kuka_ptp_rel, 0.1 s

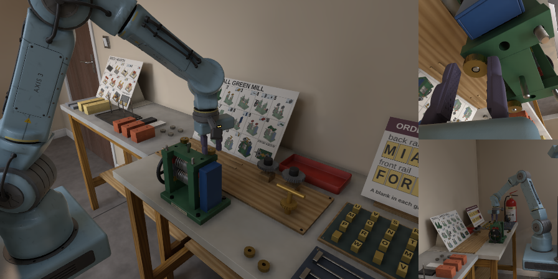R joints 40 20 17 110 -23 59 -109, 458 -197 1032, 0 0 -100, -96 29 0, 33. Torso joints 518. Base. Camera 0 -670 1369, 64 64 -42, 71 -71 -1

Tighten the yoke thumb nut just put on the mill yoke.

PTP_REL {A1 2.06, A2 0.45, A3 2.30, A4 -0.33, A5 -1.07, A6 0.14, A7 -10.80}
